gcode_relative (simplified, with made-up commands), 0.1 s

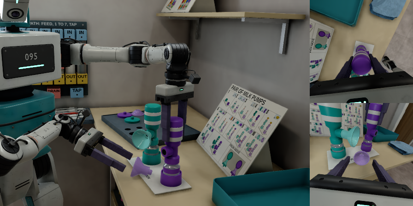R 415 141 52, 85 30 -42, 34 -94 1, 90. L 579 169 172, 1 -1 -100, -27 -96 1, 59. Base. Camera 999 -733 529, -46 85 -25, 87 49 3

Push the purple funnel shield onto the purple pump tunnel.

T2 G91 G1 X0.0 Y0.0 Z0.0 A0.0 B0.0 C0.0 S46.3
